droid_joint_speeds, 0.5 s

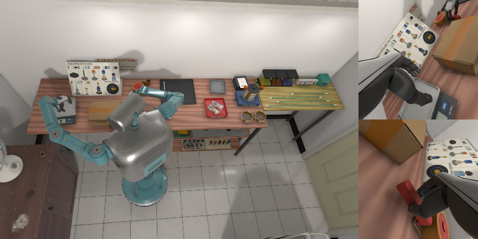R joints 29 49 -46 99 39 -48 2, 488 -272 50, 13 -17 -98, 81 58 0, 17, tips 18 30 124, 20 62 126, 4 61 123. L joints 80 28 -67 44 99 -68 -53, 626 223 220, 0 0 -100, -48 87 0, 62, tips 15 -9 125, 21 -85 126, 4 -85 125. Torso joints 426. Base. Camera -526 285 1734, 32 -38 -87, -64 -76 10

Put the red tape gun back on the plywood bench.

[-0.01, -0.03, 0.00, -0.09, 0.05, 0.05, -0.02, 0.79, -0.007, -0.044, 0.013, 0.000, 0.030, 0.009, -0.001, 0.014, 0.003, 0.00, 0.00, 0.00, 0.00, 0.00, 0.00, 0.00, 0.36, 0.000, 0.000, 0.000, 0.000, 0.000, 0.000, 0.000, 0.000, 0.000, 0.000, 0.000, 0.000, 0.000]
